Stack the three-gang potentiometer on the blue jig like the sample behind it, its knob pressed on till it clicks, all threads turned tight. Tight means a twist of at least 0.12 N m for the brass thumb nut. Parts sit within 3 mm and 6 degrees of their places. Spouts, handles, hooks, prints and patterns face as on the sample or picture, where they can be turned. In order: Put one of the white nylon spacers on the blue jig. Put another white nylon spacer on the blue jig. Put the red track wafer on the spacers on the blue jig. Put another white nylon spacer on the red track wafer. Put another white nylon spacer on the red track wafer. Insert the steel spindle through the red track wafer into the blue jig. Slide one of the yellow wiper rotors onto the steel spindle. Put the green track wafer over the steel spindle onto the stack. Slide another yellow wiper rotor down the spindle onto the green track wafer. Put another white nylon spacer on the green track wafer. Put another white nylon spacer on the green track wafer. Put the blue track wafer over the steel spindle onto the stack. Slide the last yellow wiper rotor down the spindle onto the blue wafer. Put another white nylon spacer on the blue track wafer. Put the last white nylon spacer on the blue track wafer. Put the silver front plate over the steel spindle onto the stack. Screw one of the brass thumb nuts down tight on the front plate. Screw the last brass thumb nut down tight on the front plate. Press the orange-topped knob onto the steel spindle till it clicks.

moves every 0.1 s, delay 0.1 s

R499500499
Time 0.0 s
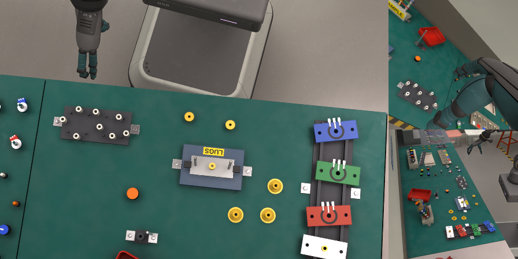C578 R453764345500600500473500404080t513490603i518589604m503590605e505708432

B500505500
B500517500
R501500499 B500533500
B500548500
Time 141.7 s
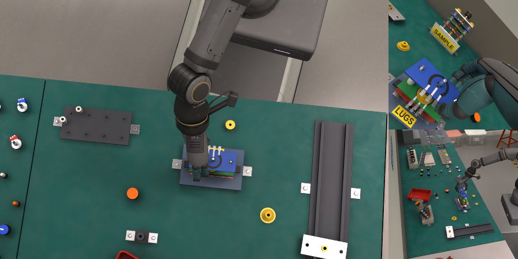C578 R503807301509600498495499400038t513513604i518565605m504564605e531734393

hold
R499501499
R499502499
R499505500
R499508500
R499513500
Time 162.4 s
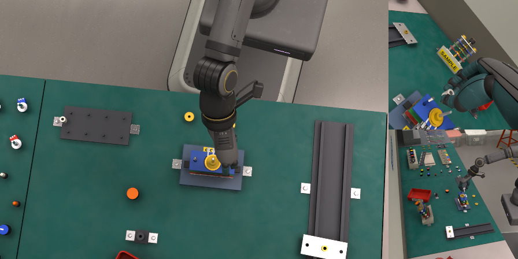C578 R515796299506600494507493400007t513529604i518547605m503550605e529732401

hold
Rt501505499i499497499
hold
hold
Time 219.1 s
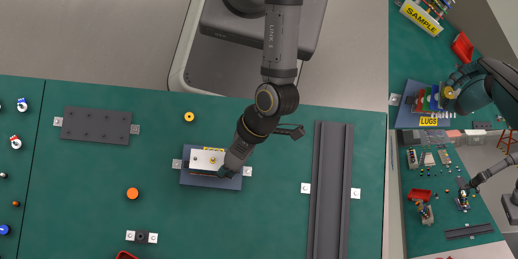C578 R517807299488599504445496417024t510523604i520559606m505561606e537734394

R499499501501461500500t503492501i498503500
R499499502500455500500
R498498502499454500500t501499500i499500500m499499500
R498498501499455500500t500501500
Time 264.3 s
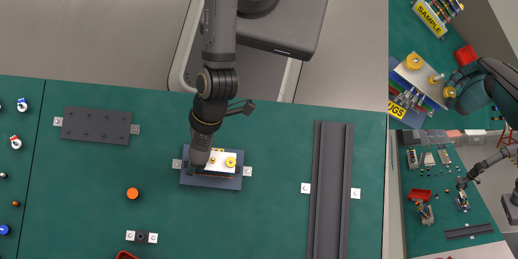C578 R500807302488599501466497406014t506529602i519554604m503557605e517734400

R498501503500531501500t511521492m501487495
hold
Rt514521492
hold
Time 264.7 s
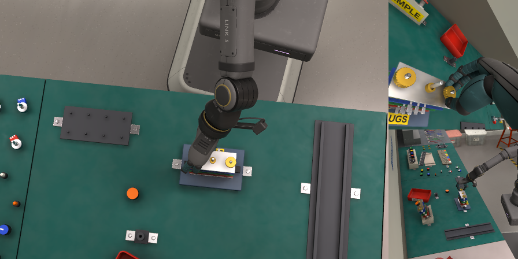C578 R500807301488599504443496418013t505529602i520553604m504558605e519734397

hold
Rt514521491
R497500504t511516494i498487496m500489496
R497500501t503506499i499495499m500496499
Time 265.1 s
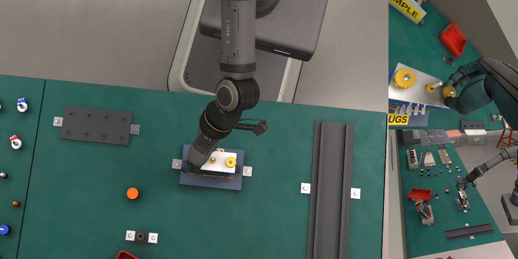C578 R500807301488599504443496418014t507529603i520554605m504558605e519734397

R497499498t499500500i499500500m500501500
Rt499499500i499501500m500501500
R497499498t500499500i500502500m500502500
R497498499t501498500i500503500m500503500
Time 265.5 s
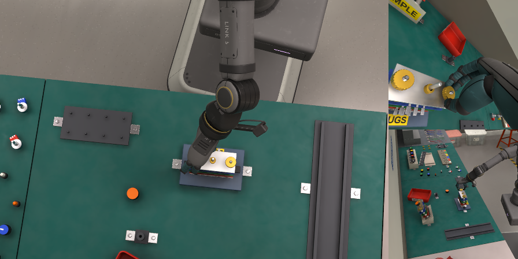C578 R499807301488599504442496419017t505527603i520555605m504559605e518735396

R498496499t502493500i500507500m500506500
R500492499t505490500i499507500m500504500
R500489500t506491501i498504501m499501500
R500490500t505495501i498501500
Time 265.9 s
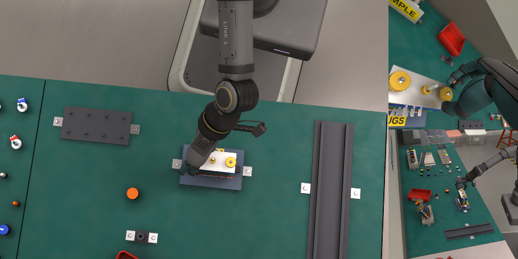C578 R499805301488599505442497419033t510518604i519562605m504564605e518735396

Rt503499501
Ri499500500m500499500
hold
hold
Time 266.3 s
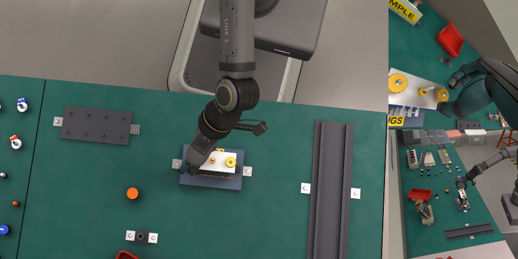C578 R499804301488599505442497419033t512516605i518562605m504562605e518734397

R499502500500485500500
R499504501500470499500
R499506502500458499500
R499506502500452500500
R498505501499451500500
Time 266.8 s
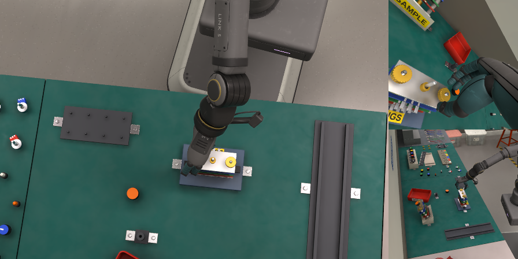C578 R499805301488599502466498406033t512516605i518562605m504562605e515735401

R498504501498450500500
R497503501498450500500
R498502501499452500500
R498502501499464500500
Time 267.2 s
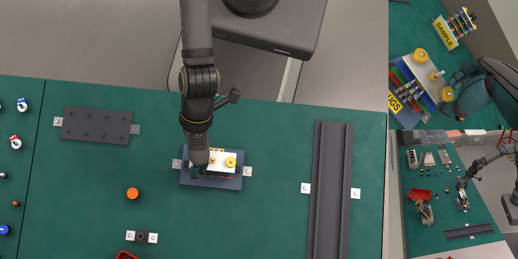C578 R499807301489599495517497401033t512516605i518562605m504562605e491746406

hold
R499502500500490500500
hold
hold
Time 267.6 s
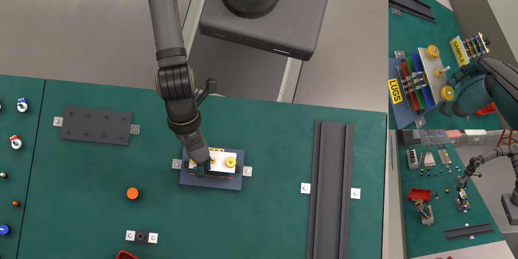C578 R498807302490599492540496409033t512516605i518562605m504562605e483753406

hold
R500499500t500503500i500497500m500497500
R500499500500501500500t500509500i500491500m500491500
Rt500505500i500495500m500496500
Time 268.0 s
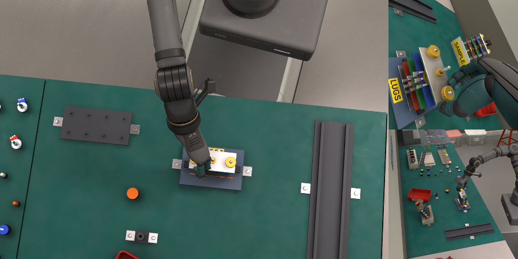C578 R498807302490599492541497409030t512518605i518561605m504561605e483753406

R500500500500503500500t501508498i500496499m500499499
R500501500500511500500t502518495i500492497m500498498e511488502
R499501500500522500500t503528490i499485495m500494497
R499501501500532500500t503529489i499484494m500493497
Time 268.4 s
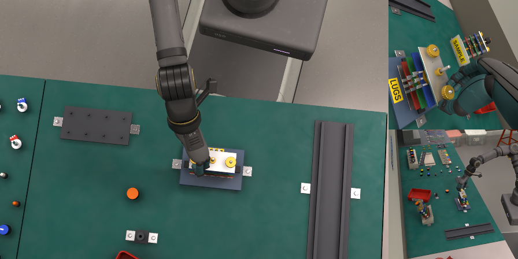C578 R498807302490599493536497407024t512520605i518557605m504557604e484752406

R498500501500538500500t505530488i499482493m500491497
R497499502499540500500t504523490i499482493m500491497
R497499503500541500500t505522491
R496499503500541500500t507522491m501490497
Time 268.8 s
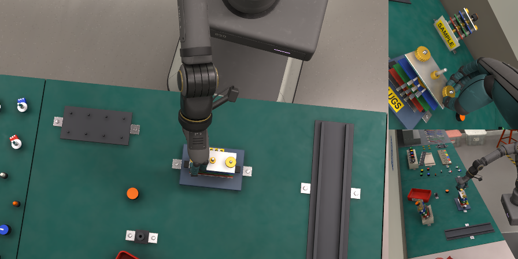C578 R499807302488599497496497400015t508529603i518555604m503557605e504738404

R496499503500542500500m501489496
R496500504500542500500
R497500504500540500500t511521491i498482494
R496500504500531501500
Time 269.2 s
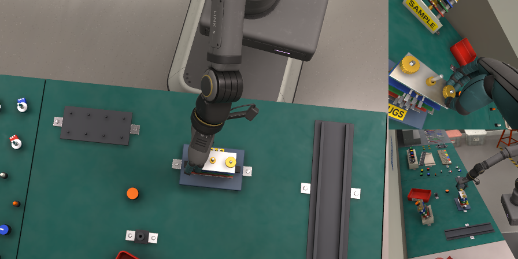C578 R499807302488599502461497408014t507530602i519555605m504558605e518734400

Rt512520491m500487495
hold
hold
hold
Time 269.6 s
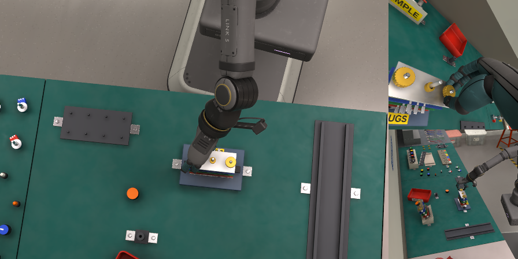C578 R499807302488599503443496418014t509530602i519556605m504558605e519734397

hold
Rt512520491
hold
hold
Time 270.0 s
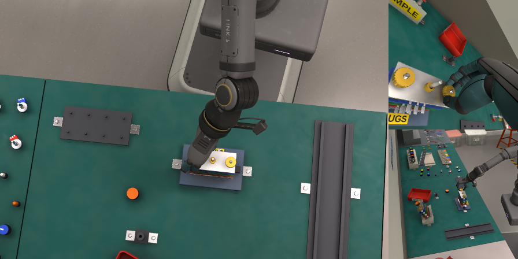C578 R499807302488599503443496418015t510530603i519556605m504558605e519734397

R496500501t508516494i498486496m499490497
R497499497t502506498i499495499m500497499
Rt499500500i500501500m500501500
R498499497t500499500i500502500m501502500
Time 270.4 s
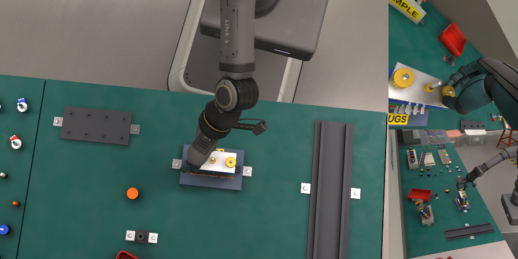C578 R499807301488599504443496418017t509527603i519555605m504557605e518734396

R498498498i500503500m500503500
R499497499t501500499i500503500m500503500
R499492499t501495500i500506500m500506500
R500488500t503492500i499504500m500504500
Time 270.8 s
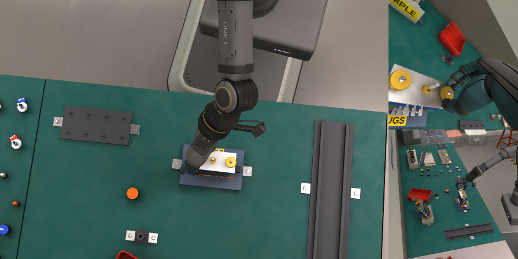C578 R499807301488599504442497419023t509524603i519559605m504561605e517735396

R500489500t504491501m500501500
Rt503495501m499499500
hold
hold
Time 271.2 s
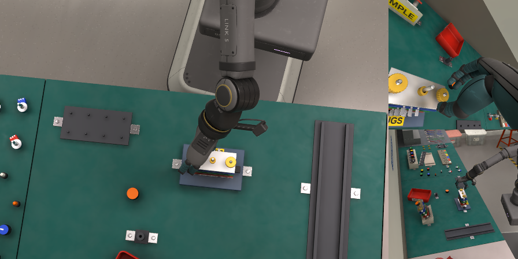C578 R499804301488599504442497419033t512516604i518562605m503563605e518734397

hold
R498489499t500497500i500503500m500503500
R494480497
R478483492499500498500i500503500
R461495485498500497500
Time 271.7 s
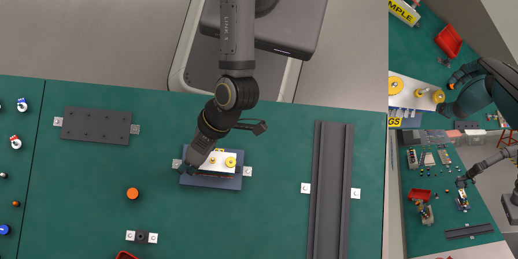C578 R498800300488599504442497419038t512514604i518565605m503565605e518734397

R447512480497500496500
R440526477497500496500
R440536477497499496500
R441541478497500496500
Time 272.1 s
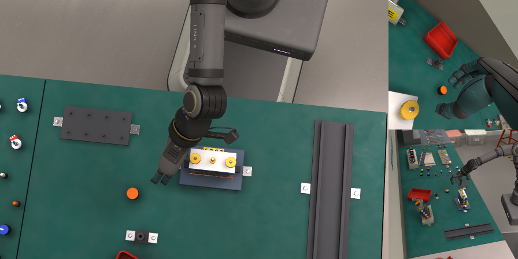C578 R482805294492600502442497419039t512513604i518565605m503566605e505740392

R445545479497500496500
R449546481497500497500
R459544485497500497500
R469539489
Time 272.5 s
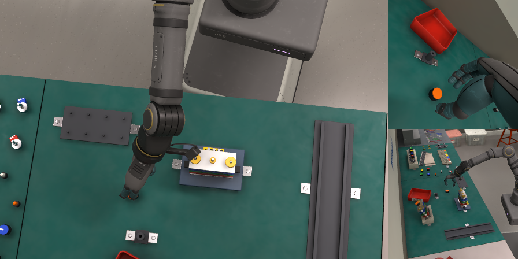C578 R466818288497600499442497419039t512513604i518565605m503566605e493750386

R482527493
R491515496499500499500
hold
hold
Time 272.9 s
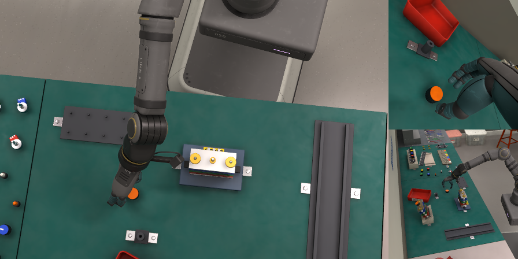C578 R462825286498600498442497419039t512513604i518565605m503566605e489754384

hold
hold
R503503498
R506506496e498504497
R507510496e497506497
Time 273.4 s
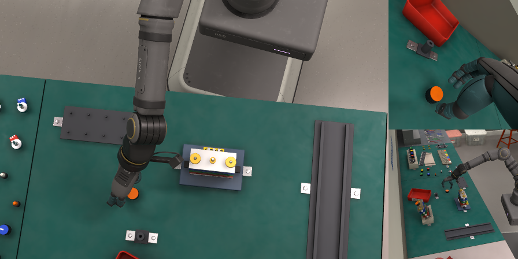C578 R462825286498600498442497419039t512513604i518565605m503566605e489755384

R506512496e495508497
R504513498
R502512499
R501510499
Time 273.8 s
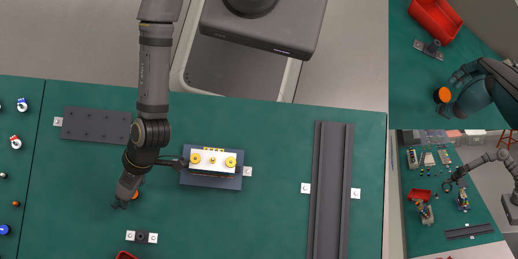C578 R464829285498600497442497419039t512513604i518565605m503566605e488757383

R500507500
hold
R500502500
hold
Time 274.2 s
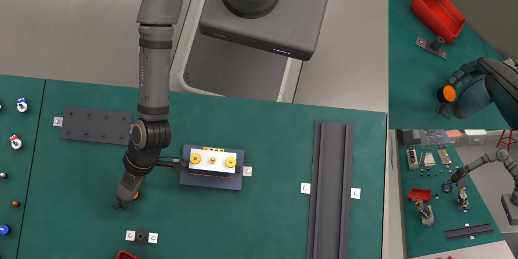C578 R464831285498600498442497419039t512513604i518565605m503566605e488757382

hold
hold
Rt500503500i500497500m500498500
Rt500506500i500495500m500495500
hold
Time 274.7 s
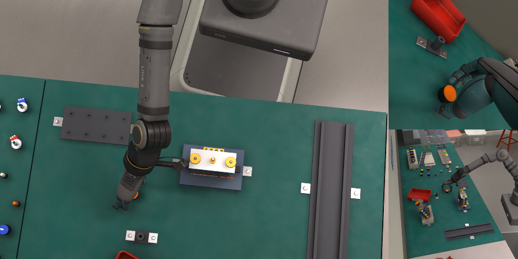C578 R464831285498600498442497419035t512516604i518563605m503564605e488757382

Rt500505500i500495500m500496500
Rt500504500i500496500m500496500
Rt500504500i500496500m500496500
Rt500504500i500496500m500496500
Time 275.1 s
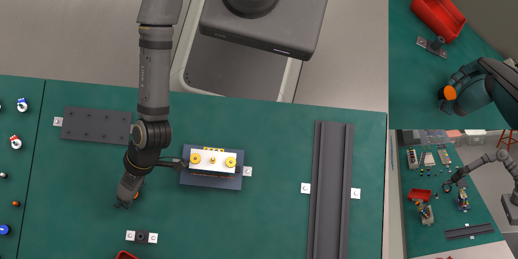C578 R464831285498600498442497419025t513521604i518558605m503558605e488757382

Rt500499500i500498500m500496500
Rt500503500m501500500
Rt501508498i499496499m500499499
Rt501515496i499493498m500498499
Ri499492498m500496499
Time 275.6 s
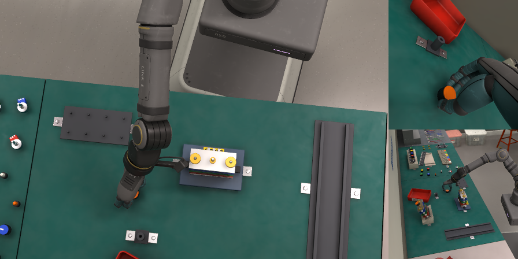C578 R464831285498600498442497419023t513521605i518557605m504558605e488757382

R500498500t501513497i500491498m500495499
R501492501
R504483502
R512472505
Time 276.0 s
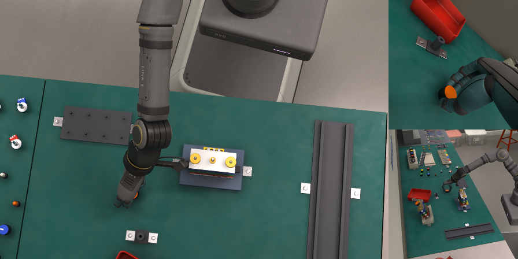C578 R464830285498600497442497419021t513523604i518556605m503557605e488757383

R521463509
R532456514
R540454518
R546454520500500500500
